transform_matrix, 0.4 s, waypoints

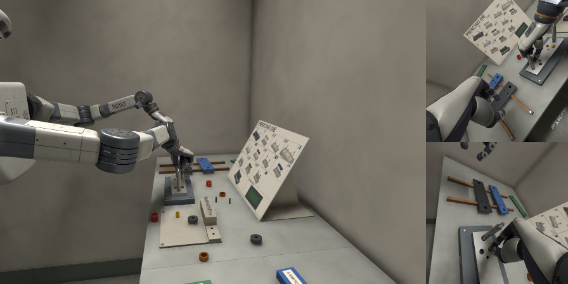R 626 141 843, 4 3 -100, 75 66 5, 0, tips 15 40 124, 17 51 126, 7 44 71, -10 40 63, -21 39 57. L 593 359 944, 0 0 -100, -88 47 0, 11, tips 15 -28 124, 15 -66 125, 6 -43 74, -10 -40 66, -21 -39 59. Base. Camera 431 -903 1209, 30 93 -22, 95 -31 0
right matrix: -0.664 0.747 0.036 0.626 0.748 0.663 0.034 0.141 0.002 0.049 -0.999 0.843; gripper: 0.000; thumb: 0.015 0.040 0.124; index: 0.017 0.051 0.126; middle: 0.007 0.044 0.071; ring: -0.010 0.040 0.063; little: -0.021 0.039 0.057
left matrix: -0.473 -0.881 -0.001 0.593 -0.881 0.473 -0.001 0.359 0.001 0.001 -1.000 0.944; gripper: 0.011; thumb: 0.015 -0.028 0.124; index: 0.015 -0.066 0.125; middle: 0.006 -0.043 0.074; ring: -0.010 -0.040 0.066; little: -0.021 -0.039 0.059
base: 0.000 0.000 0.000

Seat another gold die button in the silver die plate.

right matrix: -0.664 0.747 0.033 0.626 0.748 0.663 0.032 0.141 0.002 0.046 -0.999 0.817; thumb: 0.016 0.048 0.122; index: 0.018 0.041 0.122; middle: 0.006 0.044 0.066; ring: -0.010 0.040 0.059; little: -0.021 0.040 0.054
left matrix: -0.473 -0.881 -0.002 0.593 -0.881 0.473 -0.001 0.359 0.002 0.001 -1.000 0.943; index: 0.015 -0.065 0.125
